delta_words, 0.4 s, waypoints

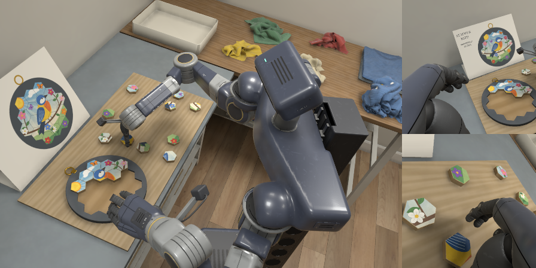R -156 1066 945, 0 100 0, -22 0 97, 82, tips 15 -2 125, 24 95 126, 6 95 126, -10 40 66, -21 39 60. L -39 738 429, 1 87 50, 89 21 -39, 96, tips 15 12 123, 21 -106 124, 4 -106 125, -13 -107 122, -28 -104 102. Base. Camera 1122, 10 73 67, 99 -13 0

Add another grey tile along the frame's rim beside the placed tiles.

R right 29 up 17 away 80 cw 26 open 1t500500500i500501500m500500500r500500500l500500500 L right 0 tipaway 0 B500500500
